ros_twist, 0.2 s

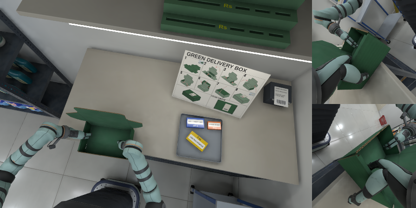R 481 -120 876, 27 -24 -93, 3 97 -24, 81, tips 13 -6 103, 18 91 104, 4 88 106. L 488 132 879, 25 1 -97, -5 100 -1, 3, tips 13 -42 102, 18 -57 104, 4 -58 104. Base. Camera 384 -277 1861, 34 6 -94, 19 -98 1

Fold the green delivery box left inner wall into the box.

right_twist: {linear: {x: 0.000, y: 0.000, z: 0.000}, angular: {x: 0.00, y: 0.00, z: 0.00}}
right_gripper: {position: 0.081}
right_thumb: {thumb_x: 0.000, thumb_y: 0.000, thumb_z: 0.000}
right_index: {index_x: 0.000, index_y: 0.000, index_z: 0.000}
right_middle: {middle_x: -0.006, middle_y: 0.020, middle_z: -0.002}
left_twist: {linear: {x: 0.000, y: 0.000, z: 0.000}, angular: {x: 0.00, y: -0.02, z: 0.00}}
left_gripper: {position: 0.000}
left_thumb: {thumb_x: -0.003, thumb_y: 0.007, thumb_z: 0.012}
left_index: {index_x: 0.000, index_y: 0.000, index_z: 0.000}
left_middle: {middle_x: 0.000, middle_y: 0.000, middle_z: 0.000}
cmd_vel: {linear: {x: 0.000, y: 0.000}, angular: {z: 0.00}}
